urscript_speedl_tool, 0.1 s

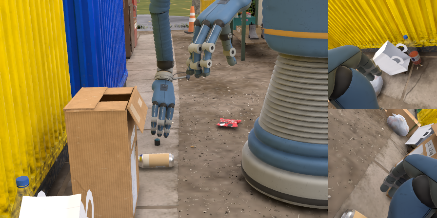R -15 644 1834, -14 99 0, -1 0 -100, 103, tips 27 10 198, 37 139 200, 7 139 200, -22 140 194. L 144 234 1237, 0 100 0, 71 0 71, 154, tips 26 17 196, 37 -167 199, 7 -168 200, -22 -169 194. Camera 845, -1 29 96, 100 3 0

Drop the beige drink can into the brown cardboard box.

speedl(in_tool([0.016, 0.000, 0.092, 0.00, 0.00, 0.00]), a=5) # right
rq_move(83) # right
set_thumb([0.000, 0.000, 0.000]) # right
set_index([0.000, 0.000, 0.000]) # right
set_middle([0.000, 0.000, 0.000]) # right
set_ring([0.000, 0.000, 0.000]) # right
speedl(in_tool([0.002, -0.001, 0.094, 0.00, 0.00, 0.00]), a=5) # left
rq_move(0) # left
set_thumb([0.000, 0.000, 0.000]) # left
set_index([0.000, 0.000, 0.000]) # left
set_middle([0.000, 0.000, 0.000]) # left
set_ring([0.000, 0.000, 0.000]) # left
